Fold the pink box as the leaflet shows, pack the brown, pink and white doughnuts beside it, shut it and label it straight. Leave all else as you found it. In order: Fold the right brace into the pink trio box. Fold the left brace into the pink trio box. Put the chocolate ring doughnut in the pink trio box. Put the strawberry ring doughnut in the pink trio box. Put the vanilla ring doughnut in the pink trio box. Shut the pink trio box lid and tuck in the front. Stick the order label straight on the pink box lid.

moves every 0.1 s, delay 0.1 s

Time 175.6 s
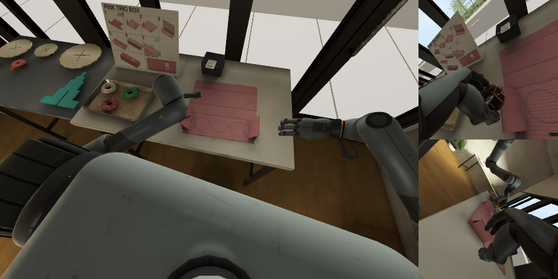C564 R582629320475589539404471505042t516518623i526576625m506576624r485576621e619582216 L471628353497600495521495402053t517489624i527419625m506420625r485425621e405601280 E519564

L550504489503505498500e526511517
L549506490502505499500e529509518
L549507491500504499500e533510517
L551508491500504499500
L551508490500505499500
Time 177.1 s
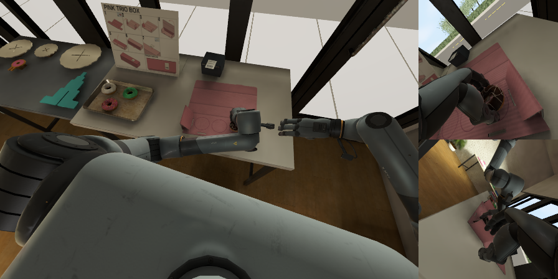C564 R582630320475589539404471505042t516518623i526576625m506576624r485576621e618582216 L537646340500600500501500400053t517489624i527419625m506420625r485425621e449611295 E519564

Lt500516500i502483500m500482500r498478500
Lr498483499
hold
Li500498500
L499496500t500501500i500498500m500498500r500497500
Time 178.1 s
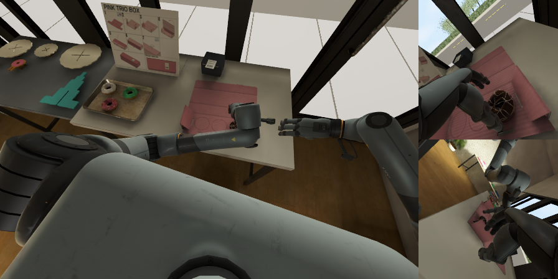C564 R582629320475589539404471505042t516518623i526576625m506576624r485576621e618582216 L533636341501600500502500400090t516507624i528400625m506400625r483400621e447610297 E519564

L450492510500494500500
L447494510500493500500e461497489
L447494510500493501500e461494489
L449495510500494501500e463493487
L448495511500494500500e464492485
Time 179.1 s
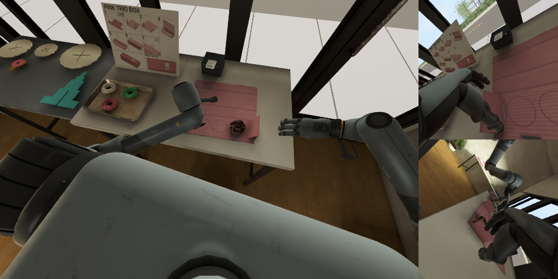C564 R582629320475589539404471505042t516518623i526576625m506576624r485576621e619582216 L479628352500600499525499403090t516507624i528400625m506400625r483400621e410604283 E519564

L448500511500494501500e475486480
L448501510500493501500e477485479
L448502510500493500500e481486479
L448503510501494500500e483487478
L449504510501494501500e486490480
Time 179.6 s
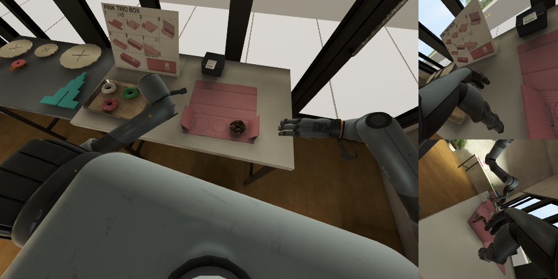C564 R582630320475589539404471505042t516518623i526576625m506576624r485576621e619583216 L451629358500600498537498407090t516507624i528400625m506400625r483400621e397597271 E519564

L448504510501493501500e489490483
L448504510500493500500
L449504510500494500500
L448504511501494501500
L448504511501494501500e494493493
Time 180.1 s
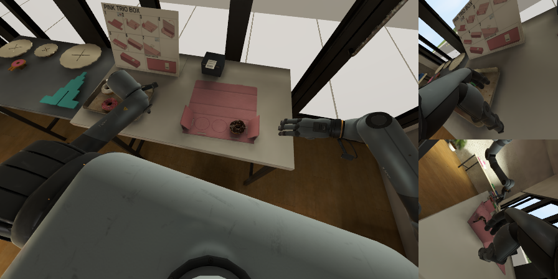C564 R582629320475589539404471505042t516518623i526576625m506576624r485576621e619582216 L423631363500600498547498412090t516507624i528400625m506400625r483400621e392592262 E519564

L448504510501493500500e494492496
L449503510501493500500
L448503510500493500500
L449504510500494501500
L448504511501494501500
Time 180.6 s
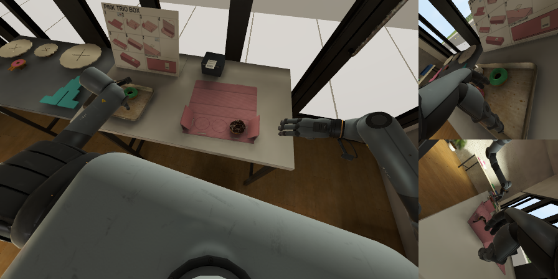C564 R582629320475589539404471505042t516518623i526576625m506576624r485576621e619582216 L395633369501600499558499418090t516507624i528400625m506400625r483400621e389588260 E519564

L448504511501494500500e497494508
L452503510501494500500e497493510
L471501506501496501500
L490500501
L500499500
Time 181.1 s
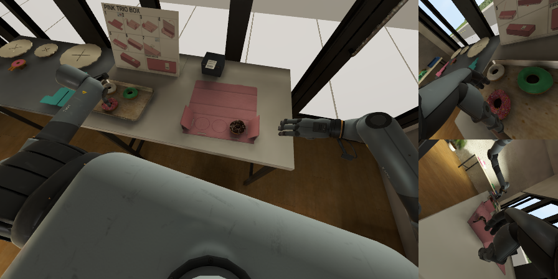C564 R582630320475589539404471505042t516518623i526576625m506576624r485576621e619583216 L370636374501600500566499425090t516507624i528400625m506400625r483400621e388586264 E519564

hold
L500502500
L499512502
L498522505
L498524504
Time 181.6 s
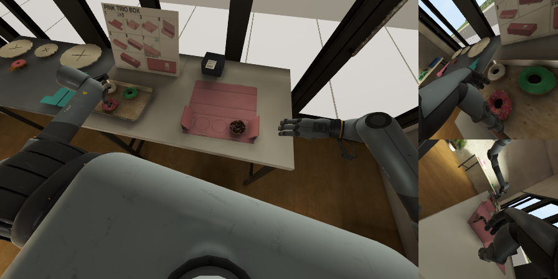C564 R582630320475589539404471505042t516518623i526576625m506576624r485576621e619583216 L370637374500600500566500425090t516507624i528400625m506400625r483400621e389587265 E519564

L499521502
L500518500
L500516500
L500510500
hold
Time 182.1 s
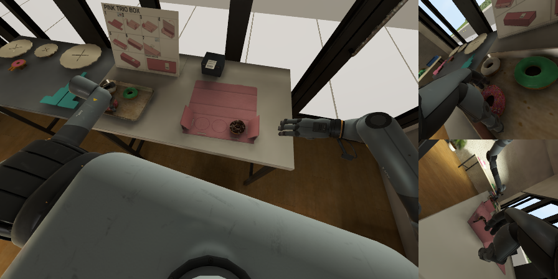C564 R582630320475589539404471505042t516518623i526576625m506576624r485576621e618583216 L369649376500600500566500425090t516507624i528400625m506400625r483400621e391591267 E519564

hold
Lt500498500i500502500m500502500r500503500
Lt500493500i499508500m500508500r501508500
Lt500489500i499511500m500511500r501512500
Lt500490500i499510500m500511500r501512500
Lt500491500i500503500m500505500r500505500
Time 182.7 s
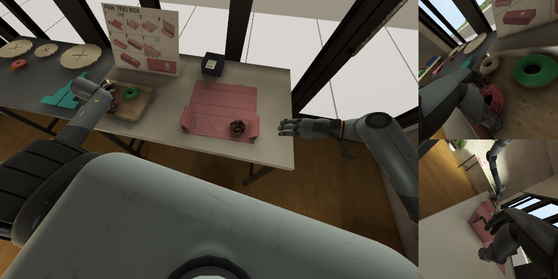C564 R582630320475589539404471505042t516518623i526576625m506576624r485576621e618583216 L369649376500600500566500425076t517500624i528408625m506407625r483408621e392591267 E519564

Lt500497500i500504500m500505500r500504500
Lt500498500
Lt500498500
Li500502500
Lt500501500i500500499r500503500
Lt500498500i500502500m500502500r500505500
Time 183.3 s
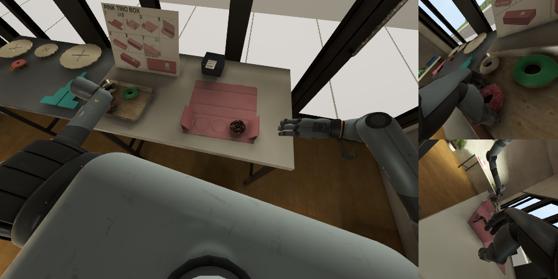C564 R582630320475589539404471505042t516518623i526576625m506576624r485576621e619583216 L369649376500600500566500425061t517492624i527414625m506415625r484415621e392591267 E519564

hold
L500499500
Lt500497500i500502500m500502500r500502500
hold
Li500502500r500502500
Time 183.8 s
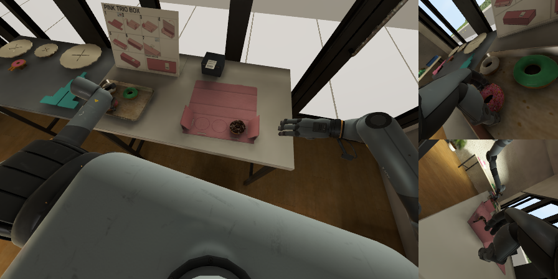C564 R582630320475589539404471505042t516518623i526576625m506576624r485576621e619583216 L369649376500600500566500425058t517491624i527416625m506416625r484420621e392591267 E519564

Lt500497500i500502500m500502500r500502500
Lt500498500
Lm500502500r500502500
L500497499r500502500
L500486499
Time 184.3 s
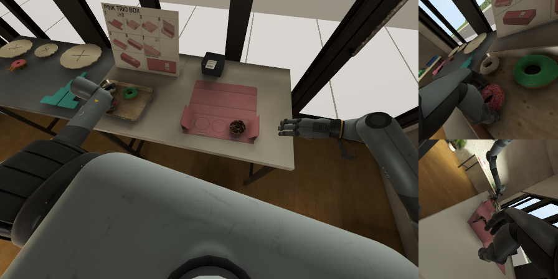C564 R582630320475589539404471505042t516518623i526576625m506576624r485576621e619583216 L369649376500600500566500425054t517489624i527418625m506419625r485423621e392591267 E519564

L500475500m500501500
L500469500r500501500
L500471499t500500499e491488499
L500481500
Li500501500m500502500r500501500
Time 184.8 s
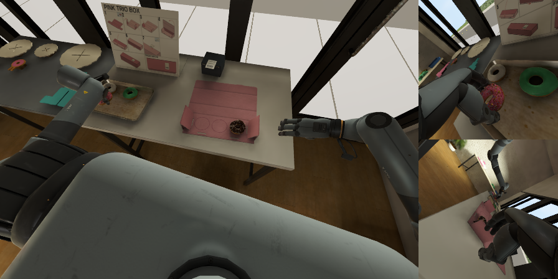C564 R582629320475589539404471505042t516518623i526576625m506576624r485576621e618582216 L369636375500600501566501425054t517489624i527418625m506419625r485425621e389587266 E519564

Lt500499500m500502499
Li500502500r500501500
L504500499r500501500
L522498495499503500500
L540497491499506500500m500501500
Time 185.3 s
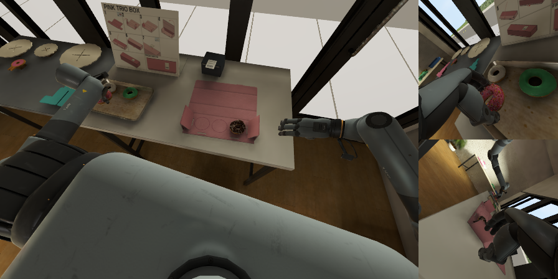C564 R582629320475589539404471505042t516518623i526576625m506576624r485576621e619582216 L371635375500600500565500424052t517489623i527420625m506421624r485426621e388586266 E519564

L550496489499507500500
L552496489499507500500t500498500e501503492
L551496490499507500500r500501500e501502494
L550496490499507500500e502503497
L550497489499507499500i500501500e503504499
